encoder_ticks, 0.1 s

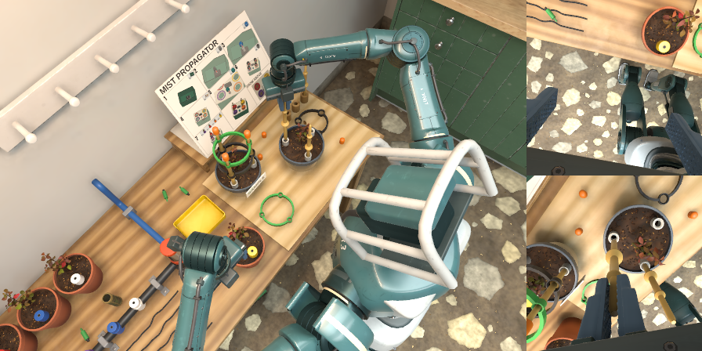R joints 125 36 -117 86 -62 88 -102, 500 -205 330, -1 0 -100, -57 -82 0, 8. L joints 134 69 -89 122 129 -115 63, 280 280 422, 0 0 -100, 0 -100 0, 110. Torso joints 426. Base. Camera 65 314 1258, 33 -29 -90, -77 -64 -7
3469,2456,714,3031,1344,3044,884,8,3575,2829,1034,3440,3514,741,2764,110,426,0,0,2048

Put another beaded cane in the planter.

3463,2458,713,3030,1339,3040,881,0,3575,2829,1034,3440,3514,741,2764,110,425,0,0,2048
